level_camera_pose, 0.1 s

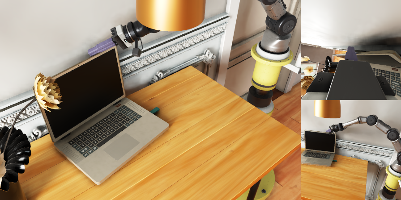R -204 603 969, -90 43 -8, 37 84 41, 0. Camera 1628, 0 65 76, 100 0 0
R449651492410543492537584541000

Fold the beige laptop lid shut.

R452652490411544491537583541000
